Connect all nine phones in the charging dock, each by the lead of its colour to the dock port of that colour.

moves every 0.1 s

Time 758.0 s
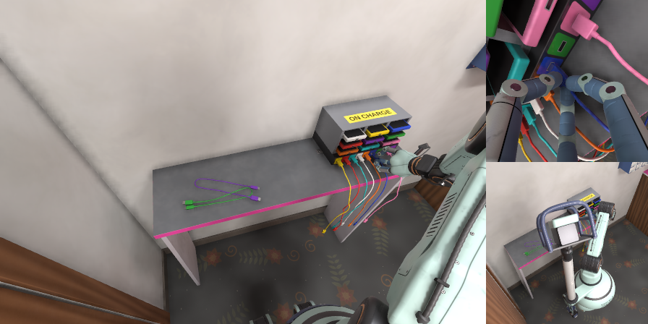C550 R631663391482566573520575437003t500485647i506504644m495504644e600555310 E485550

Ri491494495
R500500500i488493493
hold
Ri487492492
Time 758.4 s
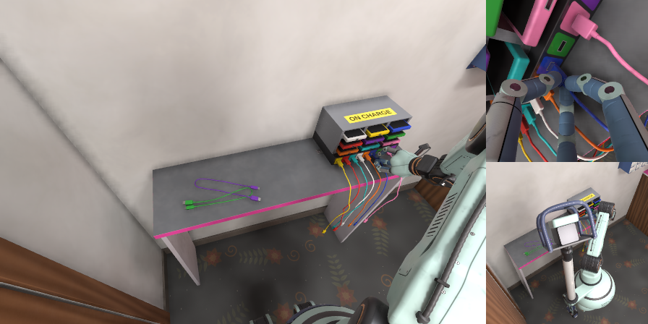C550 R632663391482566573520575437003t500484648i505503645m494503644e601555310 E485550

Ri487492491
hold
R499500502
R499500503
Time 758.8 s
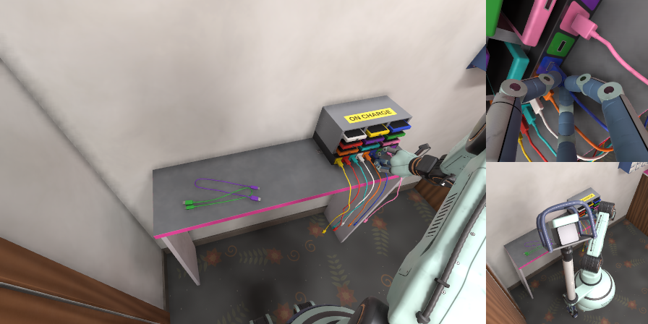C550 R632663391482566573520575437003t500484648i505503645m494502644e601555310 E485550

R499500505
R499500505500499500500
hold
hold
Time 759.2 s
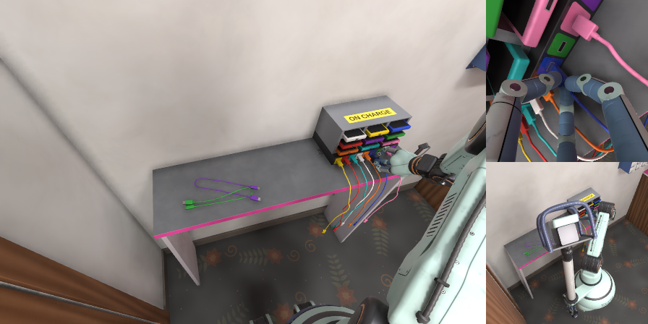C550 R632663391481566573520575437003t500484648i505503645m494503644e601555310 E485550

hold
R498500505
R498500507
R498500508
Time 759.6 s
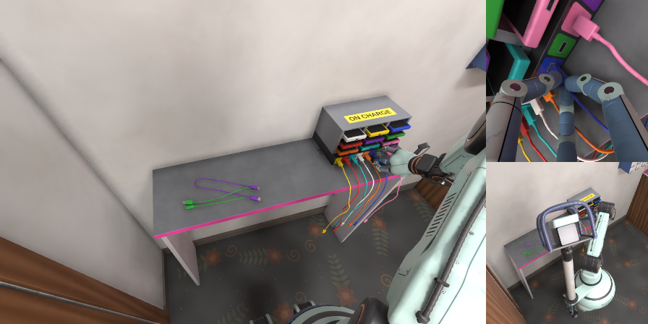C550 R631663392481566573520575437003t500484648i505503645m494503644e600556310 E485550

R497500508i489493492
R497500509
R497500510
hold
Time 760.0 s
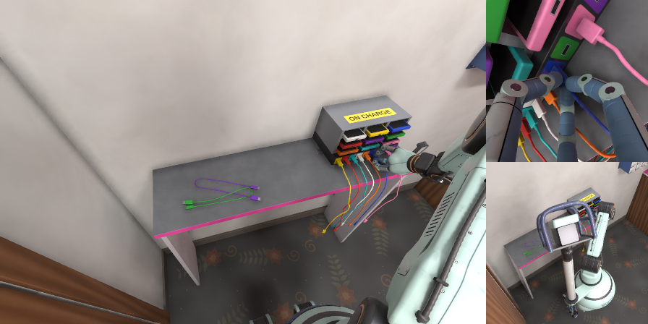C550 R631663393481566573520575437003t500485647i505504644m495504644e600556311 E485550

hold
hold
R499500503
R500500500
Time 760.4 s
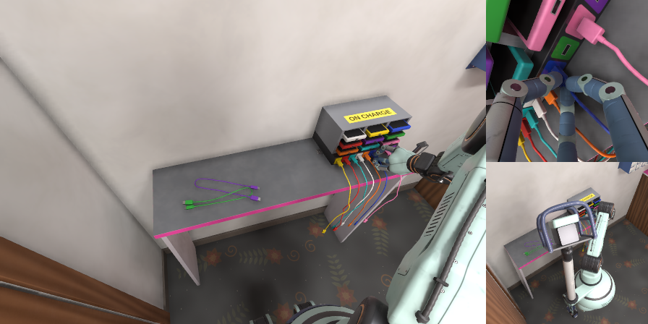C550 R631662393481566573520575437003t500485647i505504644m495504644e600556311 E485550

R500501499
R500500500
hold
hold
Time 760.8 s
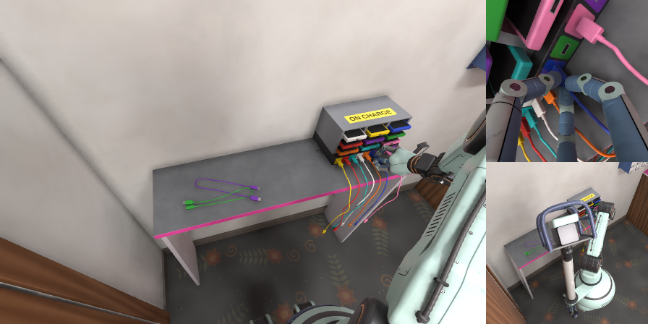C550 R631663393481566573520575437003t500484648i505503644m495503644e600556310 E485550

Rt500488499i508504500m492504500
Rt500491498i507504500m493504500
Rt500491497i507504500m493504500
Rt500498500i509505501m492505500
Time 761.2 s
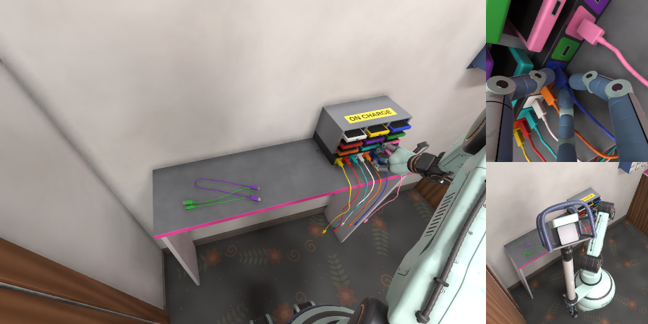C550 R631662393481566573520575438016t500475646i511506644m491505643e600556310 E485550

Rt500501502i504502502m491506502
Ri501500502m488508504
Rt500502501i498499501m488510506
Rm491509505
